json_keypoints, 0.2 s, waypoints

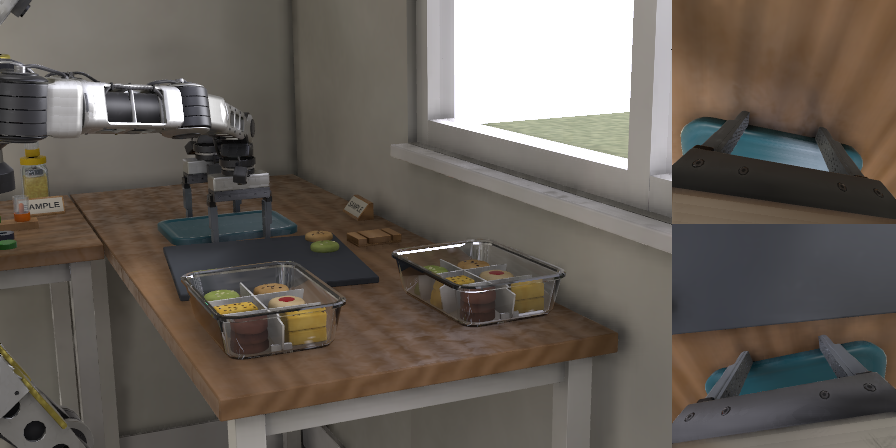R 518 75 794, 0 0 -100, -99 15 0, 93. L 550 287 793, 0 1 -100, 99 -14 0, 93. Base. Camera -290 -1747 1268, 48 85 -22, 87 -49 -3
{"right": {"points": [518.4, 75.5, 913.9, 573.9, 66.6, 793.8, 462.1, 83.2, 794.0]}, "left": {"points": [549.7, 286.5, 913.4, 605.5, 279.3, 793.3, 493.7, 295.6, 793.5]}, "base": [0.0, 0.0, 0.000]}

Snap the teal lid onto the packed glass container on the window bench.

{"right": {"points": [518.2, 79.2, 913.9, 574.0, 71.0, 793.8, 462.4, 87.9, 793.9]}, "left": {"points": [549.2, 282.5, 913.4, 604.8, 274.4, 793.3, 492.9, 290.8, 793.5]}}
